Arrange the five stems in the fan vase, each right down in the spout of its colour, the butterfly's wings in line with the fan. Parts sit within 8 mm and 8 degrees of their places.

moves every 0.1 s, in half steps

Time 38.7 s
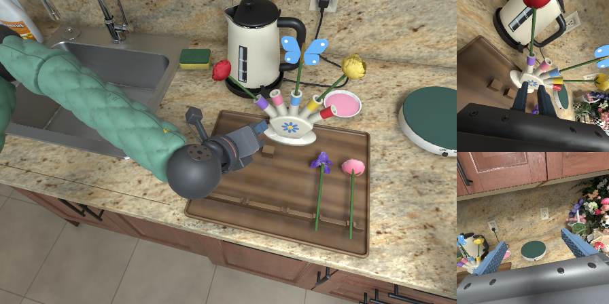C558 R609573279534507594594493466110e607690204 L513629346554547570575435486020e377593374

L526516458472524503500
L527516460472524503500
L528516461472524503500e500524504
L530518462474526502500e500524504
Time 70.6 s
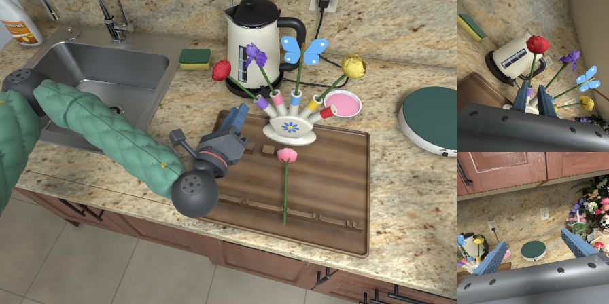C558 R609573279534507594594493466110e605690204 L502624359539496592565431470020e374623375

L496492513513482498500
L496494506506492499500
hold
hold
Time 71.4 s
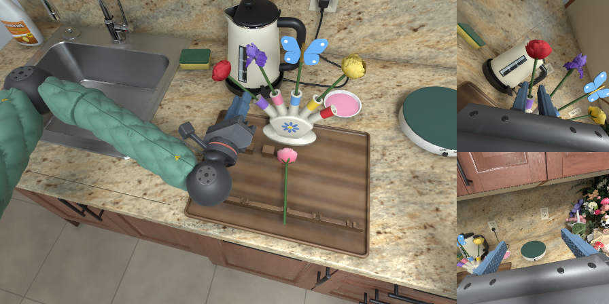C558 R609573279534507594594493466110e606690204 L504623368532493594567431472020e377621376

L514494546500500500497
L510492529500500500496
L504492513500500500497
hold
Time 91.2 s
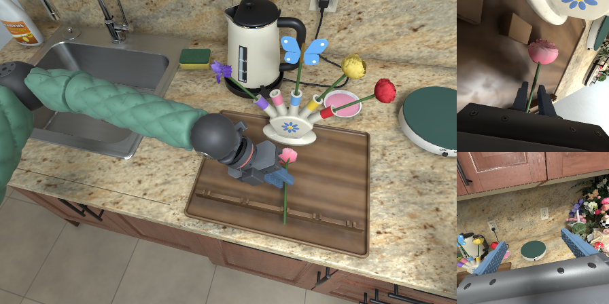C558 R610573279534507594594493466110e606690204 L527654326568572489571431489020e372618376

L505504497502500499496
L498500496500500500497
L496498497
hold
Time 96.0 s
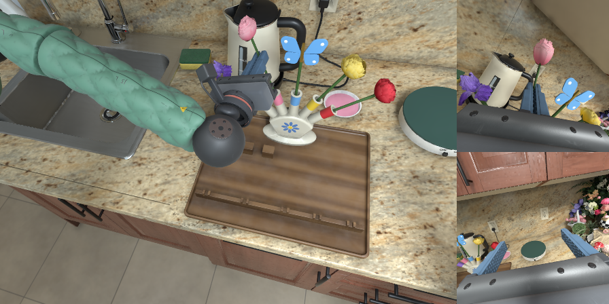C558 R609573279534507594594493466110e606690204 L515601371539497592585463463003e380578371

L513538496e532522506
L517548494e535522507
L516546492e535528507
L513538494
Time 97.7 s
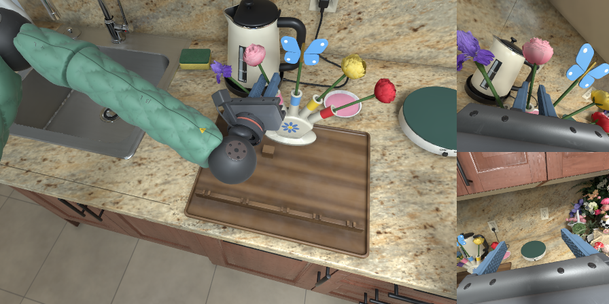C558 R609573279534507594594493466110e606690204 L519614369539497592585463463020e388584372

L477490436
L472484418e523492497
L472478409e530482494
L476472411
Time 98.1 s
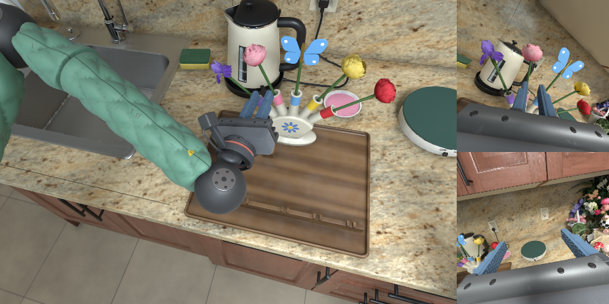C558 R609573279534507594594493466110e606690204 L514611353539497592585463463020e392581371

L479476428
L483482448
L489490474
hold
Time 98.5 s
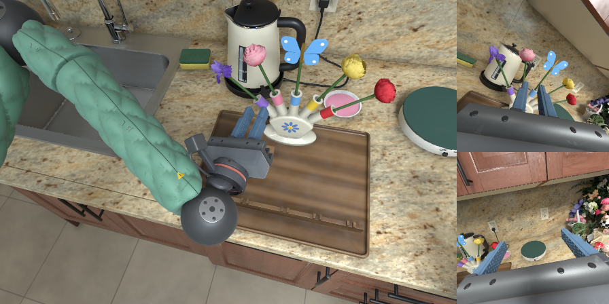C558 R609573279534507594594493466110e606690204 L510607342539497592585463463020e396579370

hold
hold
hold
hold
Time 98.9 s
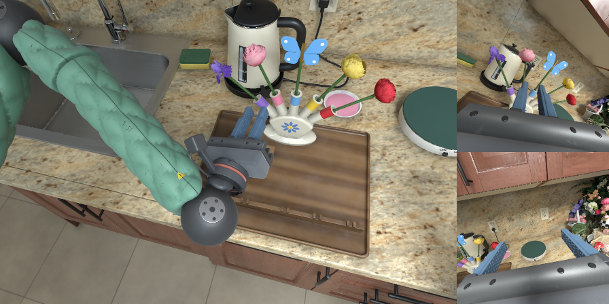C558 R609573279534507594594493466110e606690204 L510607342539497592585463463020e396579370

hold
hold
hold
hold
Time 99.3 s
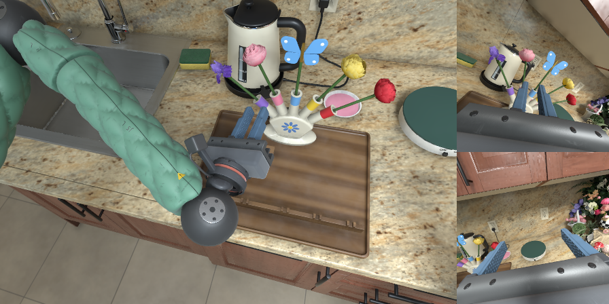C558 R609573279534507594594493466110e606690204 L510607342539497592585463463020e396579370

done
